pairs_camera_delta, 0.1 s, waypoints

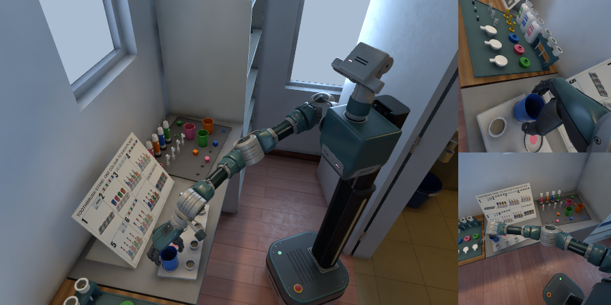R -202 343 993, -2 75 67, -87 32 -38, 65, tips 15 6 125, 24 87 126, 6 87 126, -10 41 61, -22 40 56. Base. Camera 1002, 2 -75 -66

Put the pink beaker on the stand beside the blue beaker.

position x=+0 y=-14 z=-10 rotation rx=+0.0 ry=+0.5 rz=+0.6 grip=+9 thumb thumb_x=+0 thumb_y=-4 thumb_z=+0 index index_x=+0 index_y=+5 index_z=+0 middle middle_x=+0 middle_y=+4 middle_z=+0 ring ring_x=+0 ring_y=-1 ring_z=+3 little little_x=+1 little_y=-1 little_z=+4 | base forward=+1 left=-1 turn_left=+0.0
